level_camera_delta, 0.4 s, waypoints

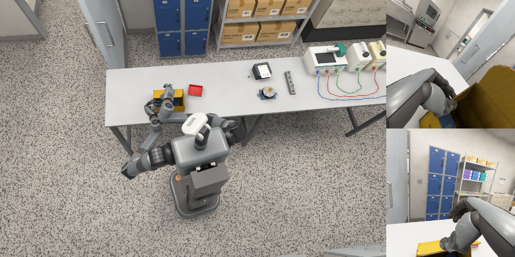R -144 1424 833, -35 80 49, 45 -31 84, 48, tips 17 14 124, 26 79 125, 6 79 124, -13 41 67. L -232 1619 862, 33 33 89, 94 -13 -30, 0, tips 16 -36 123, 24 -52 124, 6 -53 124, -14 -42 56. Base. Camera 2639, 3 93 38, 100 -3 0

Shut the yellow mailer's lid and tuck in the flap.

R500500535499476477499t500501500i500500500m500500500r500500500 L500502501t502486495i499506498m500505497r500500500 B500500500
